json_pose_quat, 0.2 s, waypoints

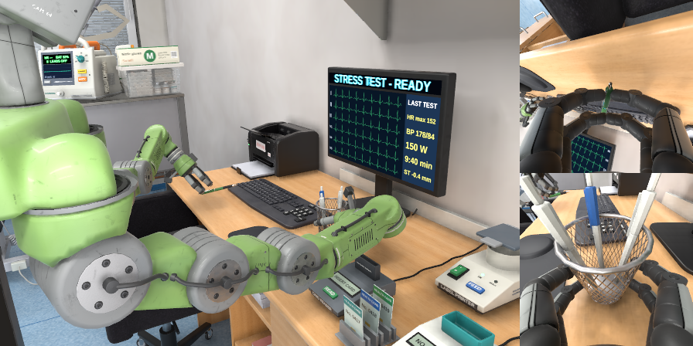R 704 193 45, 8 88 -47, 100 -8 0, 72, tips 18 -45 147, 18 43 146, -18 41 147, -18 -43 147. L 495 648 57, 52 -43 -74, 37 89 -26, 5, tips 18 12 131, 18 -9 130, -18 -6 130, -18 6 130. Camera 87 -686 544, 40 87 -30, 90 -43 -5
{"right": {"position": [0.704, 0.193, 0.045], "rotation": [0.349, -0.630, -0.580, -0.381], "gripper": 0.072, "thumb": [0.018, -0.045, 0.147], "index": [0.018, 0.043, 0.146], "middle": [-0.018, 0.041, 0.147], "ring": [-0.018, -0.043, 0.147]}, "left": {"position": [0.495, 0.648, 0.057], "rotation": [0.311, 0.136, 0.922, -0.188], "gripper": 0.005, "thumb": [0.018, 0.012, 0.131], "index": [0.018, -0.009, 0.130], "middle": [-0.018, -0.006, 0.130], "ring": [-0.018, 0.006, 0.130]}}

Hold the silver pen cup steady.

{"right": {"position": [0.703, 0.193, 0.046], "gripper": 0.058, "thumb": [0.018, -0.036, 0.146], "index": [0.018, 0.029, 0.145], "middle": [-0.018, 0.027, 0.145], "ring": [-0.018, -0.029, 0.145]}, "left": {"position": [0.500, 0.614, 0.092], "rotation": [0.298, -0.062, 0.899, -0.316], "gripper": 0.000, "thumb": [0.018, 0.000, 0.123], "index": [0.018, 0.006, 0.121], "middle": [-0.018, 0.008, 0.120], "ring": [-0.018, -0.008, 0.120]}}
